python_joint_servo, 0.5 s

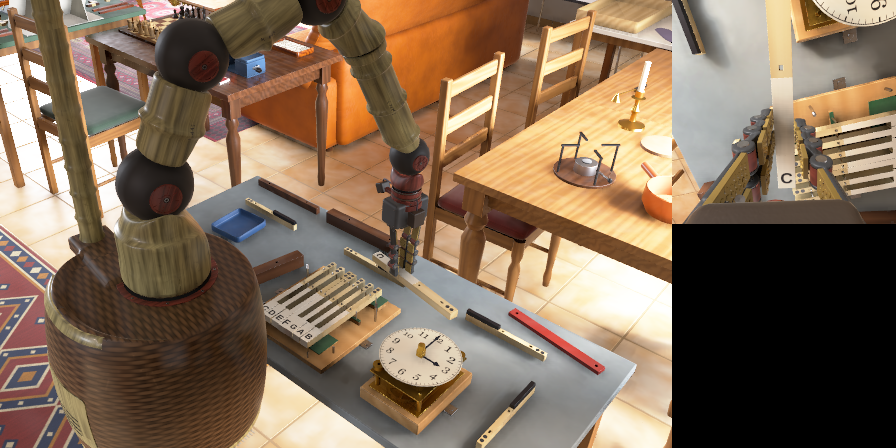R joints 11 22 38 94 0 26 83, 547 -94 167, 0 0 -100, -100 6 0, 22. Torso joints 342. Base. Camera -385 -969 1095, 54 64 -54, 77 -64 2
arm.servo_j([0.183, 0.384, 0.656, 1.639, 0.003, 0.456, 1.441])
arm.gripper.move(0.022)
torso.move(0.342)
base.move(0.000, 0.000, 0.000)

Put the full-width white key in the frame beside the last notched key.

arm.servo_j([0.181, 0.327, 0.694, 1.720, 0.005, 0.395, 0.846])
arm.gripper.move(0.000)
